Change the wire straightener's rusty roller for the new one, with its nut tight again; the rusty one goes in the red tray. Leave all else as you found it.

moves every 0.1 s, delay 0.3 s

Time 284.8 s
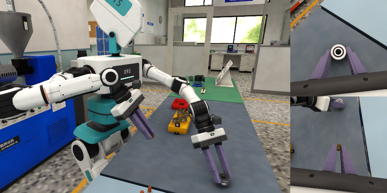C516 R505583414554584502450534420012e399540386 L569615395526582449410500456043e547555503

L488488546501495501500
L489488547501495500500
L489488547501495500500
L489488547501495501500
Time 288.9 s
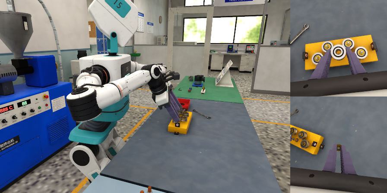C516 R536583455548584527492534406012e455540382 L551596525554582480466500406043e529550612

L499506502
L499509501
L499510501
L500510501
L500509501
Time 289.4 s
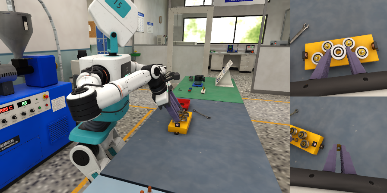C516 R536583455547584527492534406012e455540382 L551597526554582481466500406043e528551612

L500508501
L499509500
L500510500
L500511500
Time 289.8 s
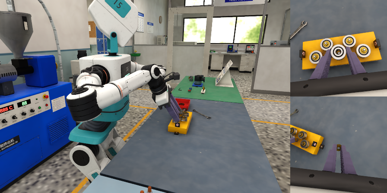C516 R536583455547584527492534406012e455540382 L551602526554582480466500406043e527554613

L500509500
L499506500
L500504500
hold
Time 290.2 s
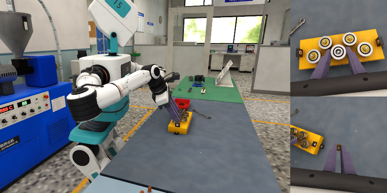C516 R536583455547584527492534406012e455540382 L551606526554582480466500406043e527556613

hold
L500500500500500500510
L500500500500500500508
hold
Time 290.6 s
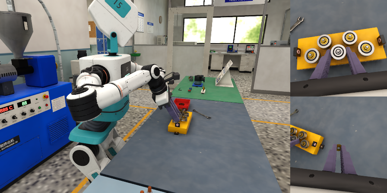C516 R536583455548584527492534406012e455540382 L551608526554582480466500406043e526557613

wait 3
R500500501
R501501505499499501500 L500497500
R502502511497497501500 L500494500
R505504521494494502500 L500489500
